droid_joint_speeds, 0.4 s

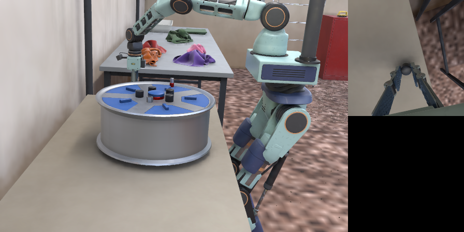R joints 8 79 -40 60 49 55 -47, 591 -292 41, -1 -1 -100, -6 -100 1, 28. Torso joints 384. Base. Camera 410 1549 567, -1 -94 -33, -100 -1 5

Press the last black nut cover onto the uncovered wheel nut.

[-0.27, -0.50, -0.10, 0.46, -0.13, 0.12, -0.20, 1.00, 0.002, 0.000, 0.000, 0.000]
